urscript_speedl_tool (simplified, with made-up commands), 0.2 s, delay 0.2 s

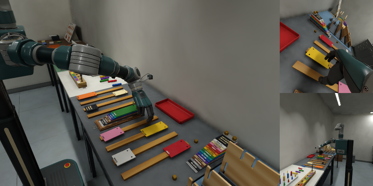R 28 528 730, 0 100 -1, 52 -1 -85, 62, tips 15 8 125, 24 85 125, 6 85 126, -9 40 66, -21 39 59. Base. Camera 598, 0 47 88, 100 0 0

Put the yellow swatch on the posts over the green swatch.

speedl(in_tool([0.032, 0.075, 0.050, 0.00, 0.00, 0.00]), a=5)
rq_move(89)
set_thumb([0.000, 0.000, 0.000])
set_index([0.000, 0.000, 0.000])
set_middle([0.000, 0.000, 0.000])
set_ring([0.000, 0.000, 0.000])
set_little([0.000, 0.000, 0.000])
set_base([0.000, 0.000, 0.00])
